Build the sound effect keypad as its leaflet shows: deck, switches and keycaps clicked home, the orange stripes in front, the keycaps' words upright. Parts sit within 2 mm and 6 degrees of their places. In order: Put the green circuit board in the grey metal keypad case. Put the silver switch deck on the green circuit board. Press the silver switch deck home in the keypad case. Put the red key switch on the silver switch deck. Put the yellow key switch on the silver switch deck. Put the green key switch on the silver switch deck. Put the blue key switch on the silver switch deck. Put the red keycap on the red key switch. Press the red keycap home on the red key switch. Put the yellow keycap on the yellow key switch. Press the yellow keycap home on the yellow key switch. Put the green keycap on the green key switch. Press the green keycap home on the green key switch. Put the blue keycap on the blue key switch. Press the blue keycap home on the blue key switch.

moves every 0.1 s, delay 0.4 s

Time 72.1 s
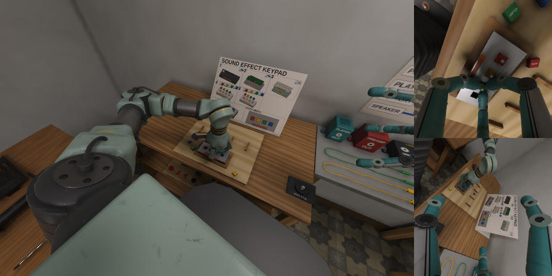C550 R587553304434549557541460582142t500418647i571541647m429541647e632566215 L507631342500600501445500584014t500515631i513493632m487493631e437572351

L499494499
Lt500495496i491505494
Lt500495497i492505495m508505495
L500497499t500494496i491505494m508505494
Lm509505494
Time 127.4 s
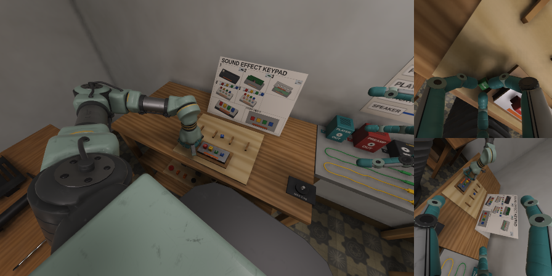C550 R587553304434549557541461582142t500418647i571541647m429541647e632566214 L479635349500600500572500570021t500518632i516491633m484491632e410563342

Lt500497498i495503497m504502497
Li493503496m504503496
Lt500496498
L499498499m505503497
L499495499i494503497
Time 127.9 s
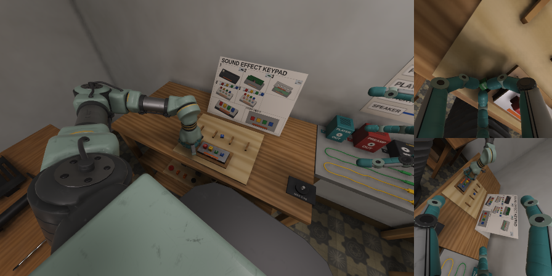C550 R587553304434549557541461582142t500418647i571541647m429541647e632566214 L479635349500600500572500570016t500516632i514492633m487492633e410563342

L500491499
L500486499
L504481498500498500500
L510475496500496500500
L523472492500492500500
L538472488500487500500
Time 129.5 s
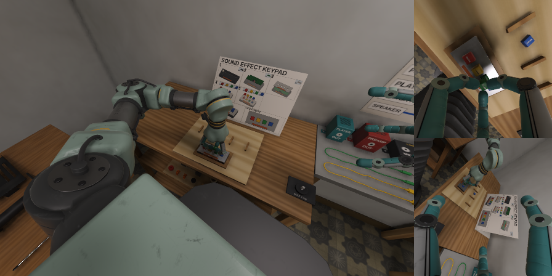C550 R586553304434549557541461582142t500418647i571541647m429541647e631566214 L505624341500600500547500589015t500516632i513492633m486492632e436567352

L499501499500501500500
L499502499
L499503499
L499503499
L500503499
L500502499
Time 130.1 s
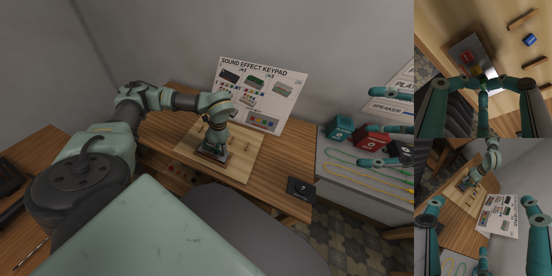C550 R586553304434549557541461582142t500418647i571541647m429541647e632566214 L506625341500600500546500589015t500516632i513492633m486492632e437568351

L500502499t500497499i496503497m504502497
Lt500499500i498501499m502501499
Lt500501500i501500500m499500500
Lt500502500i502499500m498499500
Lt500504500i503498500m496498500
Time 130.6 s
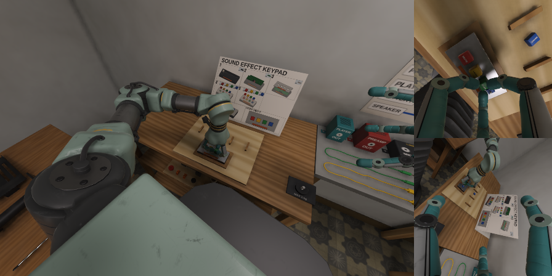C550 R586553304434549557541461582142t500418647i571541647m429541647e632566214 L506627341500600500546500589016t500516632i513492633m486492633e437569351

Lm497498500
Li503498501
Li503499501
L499498499i503499501
L499495499i503499501
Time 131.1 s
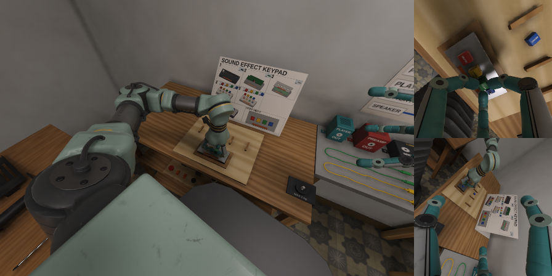C550 R587553304434549557541461582142t500418647i571541647m429541647e632566214 L506627341500600500546500589019t500518633i514492632m484492632e437569351

L499492500t500495500i498502500m504502500
L499492500t500498499i498502499m502501499
L500494500t500496498i494504497m505502497
L500496500t500498500i497502500m502501500
Lt500499500i499501499m501501500
Lt500498499i497502498m504502499
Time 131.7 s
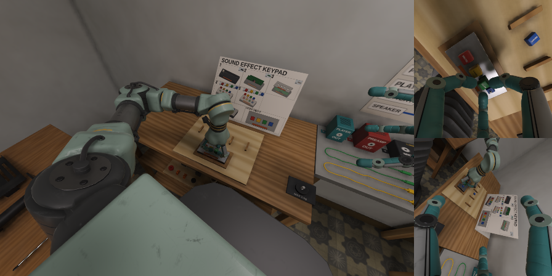C550 R586553304434549557541461582142t500418647i571541647m429541647e632566214 L506626341500600500546500589023t500519633i517490633m483491632e437568351

Lt500501500i499500500m500500501
Lt500499499i497501499m502501499
Lt500499500i499500500
Lt500498501i499501502m502501501
Lt500497502i498501502m502501502
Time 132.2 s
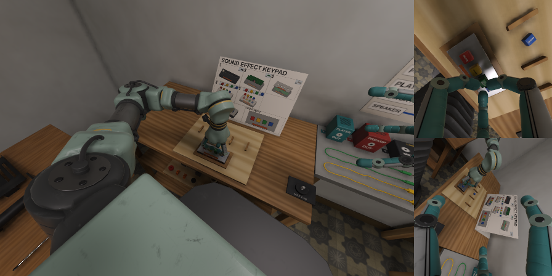C550 R586553304434549557541461582142t500418647i571541647m429541647e632566214 L506625341500600500546500589013t500515631i513493631m487493631e437568352

Lt500496501i497502501m503501501
Lt500496500i496502500m504502500
Lt500495500i496502500m504503500
Lt500496500i496502500m504503500
Lt500495500i496502500m504502500
Lt500498498i496502497m504502497
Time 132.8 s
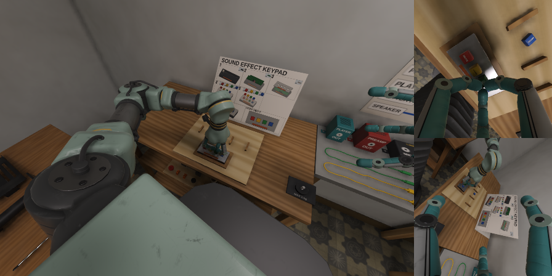C550 R586553304434549557541461582142t500418647i571541647m429541647e632566214 L506625341500600500546500589005t500511632i509495632m491494632e437568352

L499502499t500497498i496503497m504503497
L499505499i495503497m505503497
L499509499t500496498
L500510499
L499514500t500489492i486509488m515508488
L499517500t500481485i477514476m523513476
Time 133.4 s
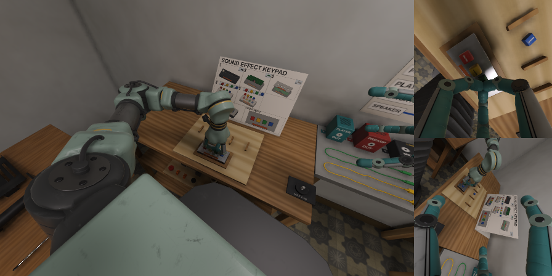C550 R586553304434549557541461582142t500418647i571541647m429541647e632566214 L506625341500600500546500589000t500508633i507496634m493496634e437568351

L499516499t500478481i473517469m527516469
Li474516472m526515471
Lt500480483m526515472
hold
hold
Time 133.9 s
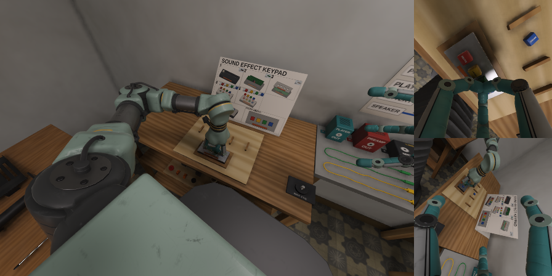C550 R587553304434549557541460582142t500418647i571541647m429541647e632566215 L507627342501600501546499589000t500506631i505496631m494497631e437569352

L498508500
L498501500t500480484i474515473
L498493500t500487489i481511481m519511481
L499487501t500497497i493505494m507504494
L501485505500497500500t500513502i510495501m490495501
L504487513500494500500t500513502i511494501m489493501
L509494529500488500500t500511502
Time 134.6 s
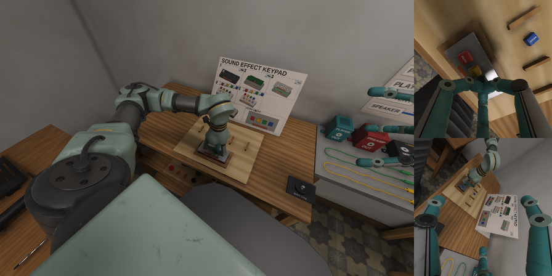C550 R587553305434549557541461582142t500418647i571541647m429541647e632566215 L507627342500600500546500589000t500505631i505496631m494497631e437569352

L513501544500484500500t500504500m495497501
L516508554501480500500
L516513555501480500500
L513515543501484500500
L508514529501489500500
